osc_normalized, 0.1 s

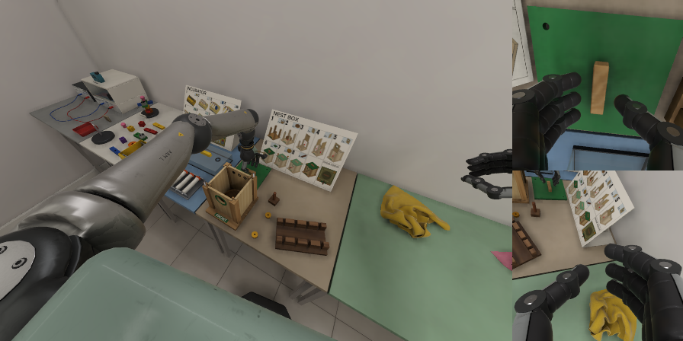R 562 -380 410, 52 62 -58, 85 -39 35, 17, tips 0 -18 145, 23 16 146, 0 16 146, -23 16 146. L 702 266 57, 6 -1 -100, -98 17 -6, 36, tips 0 27 145, 23 -26 147, 0 -26 147, -23 -26 147. Base. Head 20 48. Camera 130 24 729, 62 22 -75, 34 -94 0

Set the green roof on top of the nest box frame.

[0.000, 0.000, 0.000, 0.000, 0.000, 0.000, 0.73, 0.000, 0.000, 0.000, 0.000, 0.000, 0.000, 0.000, 0.000, 0.000, 0.000, 0.000, 0.000, -0.001, 0.001, -0.041, 0.000, 0.000, 0.000, 0.43, 0.000, 0.000, 0.000, 0.000, 0.000, 0.000, 0.000, 0.000, 0.000, 0.000, 0.000, 0.000, 0.000, 0.000, 0.000, 0.000, 0.000]
